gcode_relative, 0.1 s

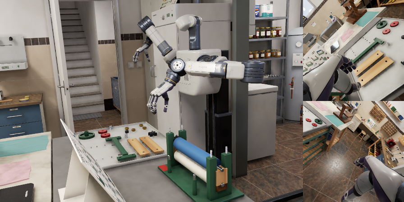R 193 -596 379, 0 0 -100, 100 0 0, 96, tips 15 -12 123, 21 106 124, 4 106 125, -13 107 122, -28 104 102. L 445 331 196, 0 1 -100, -99 12 0, 42, tips 15 -19 125, 21 -75 126, 4 -76 126, -12 -75 121, -27 -78 110. Base. Camera 914 1488 501, -34 -92 -20, -93 36 -6

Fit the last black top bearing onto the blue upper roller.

T2 G91 G1 X-1.6 Y-9.2 Z-2.9 A0.1 B0.0 C-4.3 S41.7
